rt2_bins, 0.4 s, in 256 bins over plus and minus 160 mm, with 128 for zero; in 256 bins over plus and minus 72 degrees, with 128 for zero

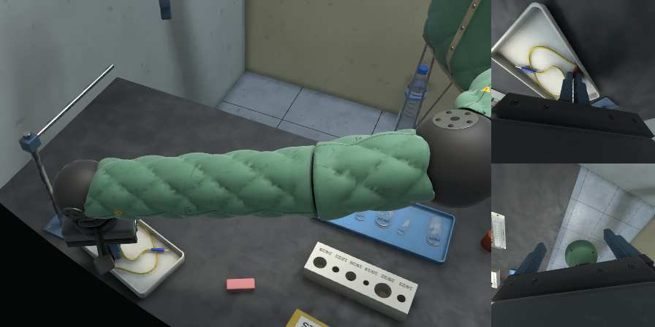R 820 -54 233, 0 0 -100, 0 -100 0, 110. L 966 418 19, -1 -15 -99, 100 -10 0, 5. Camera 826 968 802, -12 -67 -73, -99 17 0

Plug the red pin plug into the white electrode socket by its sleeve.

0 128 128 128 128 128 128 0 128 121 128 128 128 128 221
